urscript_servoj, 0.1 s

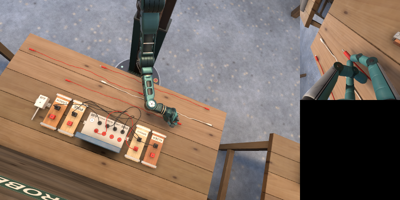R joints -28 17 66 86 -62 78, 431 395 51, 7 69 -72, 12 -72 -68, 16, tips 0 30 107, 9 5 150, -8 5 150. Torso joints 757. Base. Camera 728 119 1194, -31 5 -95, -34 93 16
servoj([-0.4938, 0.2946, 1.1559, 1.5074, -1.0905, 1.3552])
rq_move(227)
set_thumb([0.000, 0.030, 0.107])
set_index([0.009, 0.005, 0.150])
set_middle([-0.008, 0.005, 0.150])
set_torso([0.757])
set_base([0.000, 0.000, 0.0000])

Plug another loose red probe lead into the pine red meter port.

servoj([-0.5077, 0.2360, 1.3930, 1.4000, -1.1482, 1.3045])
rq_move(253)
set_index([-0.003, 0.000, 0.144])
set_middle([0.003, -0.001, 0.143])
